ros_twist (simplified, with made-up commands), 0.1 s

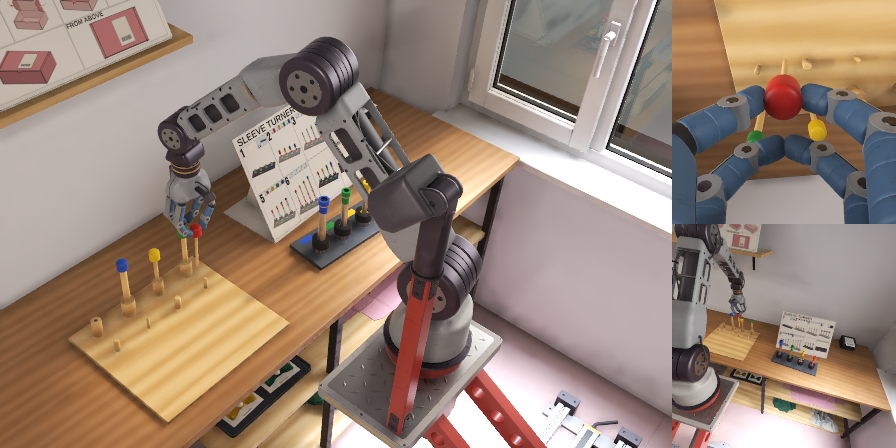R 819 104 263, 0 0 -100, 8 100 0, 18, tips 18 -17 146, 18 17 146, -18 6 142, -18 -6 142. Base. Camera -217 962 1425, 45 -61 -65, -77 -64 6

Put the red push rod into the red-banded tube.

twist: {linear: {x: -0.085, y: -0.213, z: 0.044}, angular: {x: 0.00, y: 0.00, z: 0.00}}
gripper: {position: 0.003}
thumb: {thumb_x: 0.000, thumb_y: 0.000, thumb_z: 0.000}
index: {index_x: 0.000, index_y: 0.000, index_z: 0.000}
middle: {middle_x: 0.000, middle_y: 0.000, middle_z: 0.000}
ring: {ring_x: 0.000, ring_y: 0.000, ring_z: 0.000}
cmd_vel: {linear: {x: 0.000, y: 0.000}, angular: {z: 0.00}}
